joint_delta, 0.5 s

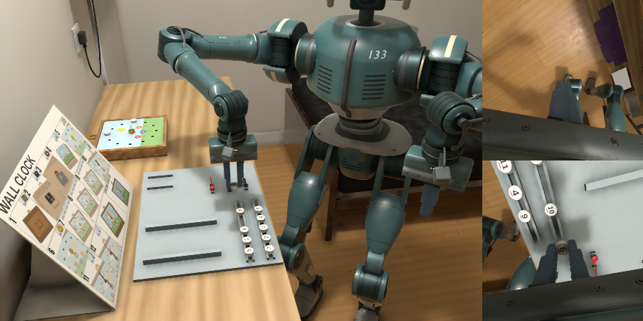R joints 105 45 -110 112 -84 78 27, 421 -182 76, 0 -1 -100, 60 -80 0, 18. L joints 96 59 -86 111 97 -97 -132, 421 260 147, -1 0 -100, -8 -100 0, 0. Torso joints 321. Base. Camera 1197 288 690, -74 -43 -52, -48 87 -3

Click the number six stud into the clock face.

R593786467623490591346482 L500500500500500499500500 B500500500
